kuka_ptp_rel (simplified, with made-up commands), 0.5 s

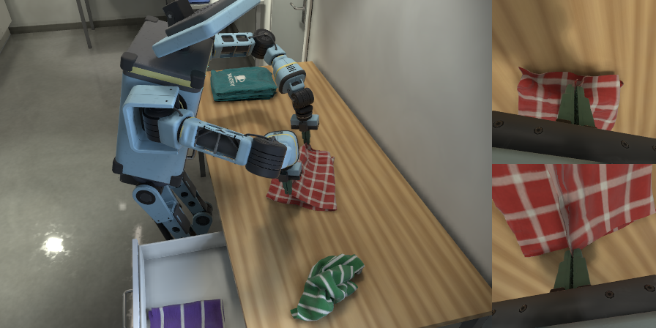R joints 104 27 -120 108 67 -63 15, 433 -128 849, 18 -5 -98, 95 -27 18, 2. L joints 99 34 -110 91 -104 59 -43, 524 178 856, 17 -5 -98, 94 -27 18, 3. Torso joints 486. Base. Camera 316 -1237 1893, -3 77 -64, 100 4 0

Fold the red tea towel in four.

R: PTP_REL {A1 -2.04, A2 -0.83, A3 -0.79, A4 1.32, A5 1.07, A6 1.16, A7 1.64}
R: GRIP(4.3)
L: PTP_REL {A1 -1.43, A2 1.40, A3 -1.09, A4 2.42, A5 0.91, A6 1.34, A7 0.47}
L: GRIP(2.3)
SET_torso({t1 1.0})
